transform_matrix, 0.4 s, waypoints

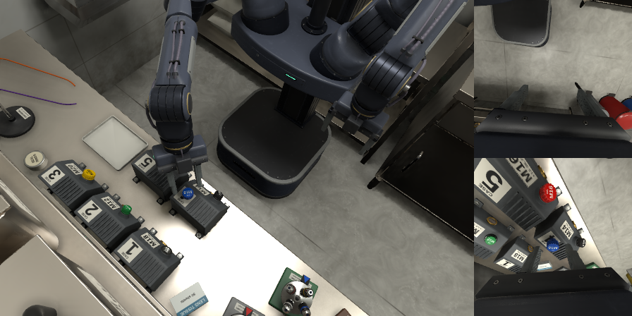R 681 94 117, 19 31 -93, -86 51 -1, 50. L 337 314 164, 0 0 -100, -4 100 0, 99. Camera 893 351 840, -42 -26 -87, -64 76 8
right matrix: -0.470 -0.862 0.189 0.681 -0.805 0.506 0.310 0.094 -0.363 -0.007 -0.932 0.117; gripper: 0.050
left matrix: -0.999 -0.042 -0.005 0.337 -0.042 0.999 -0.001 0.314 0.005 -0.001 -1.000 0.164; gripper: 0.099

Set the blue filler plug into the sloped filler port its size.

right matrix: -0.469 -0.863 0.186 0.635 -0.806 0.505 0.310 0.031 -0.361 -0.005 -0.932 0.180
left matrix: -0.945 -0.328 -0.002 0.427 -0.328 0.945 -0.005 0.260 0.003 -0.004 -1.000 0.166; gripper: 0.039
